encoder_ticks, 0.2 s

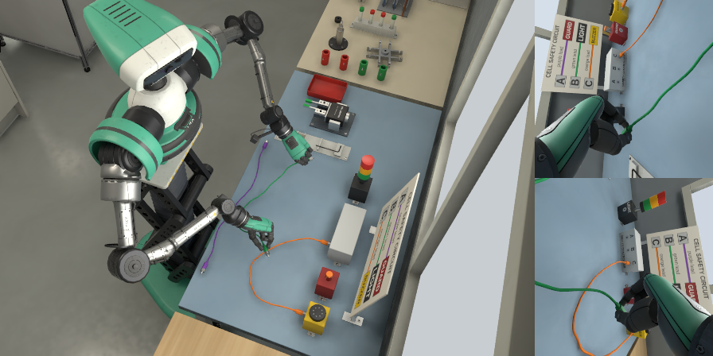R joints 26 52 -67 124 0 -64 25, 398 -138 105, 35 -38 -85, 73 68 0, 1, tips 16 36 124, 16 58 126, 7 45 63, -10 43 55, -22 42 51. L joints 33 72 -73 124 5 -44 28, 405 244 103, 37 37 -85, -70 71 1, 0, tips 14 -36 124, 16 -57 126, 7 -45 62, -10 -43 55, -22 -42 50. Torso joints 428. Base. Camera 672 -908 1681, -19 54 -82, 93 36 2
2349,2636,1288,3460,2045,1321,2332,1,16,36,124,16,58,126,7,45,63,-10,43,55,-22,42,51,2427,2869,1217,3458,2107,1550,2370,0,14,-36,124,16,-57,126,7,-45,62,-10,-43,55,-22,-42,50,428,0,0,2048

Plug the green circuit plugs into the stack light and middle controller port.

2427,2580,1257,3381,2135,1423,2206,0,21,71,106,23,24,107,7,45,63,-10,43,55,-22,42,51,2503,2866,1182,3380,2258,1699,2177,0,21,-70,106,23,-22,106,7,-45,63,-10,-43,55,-21,-42,50,429,0,0,2048
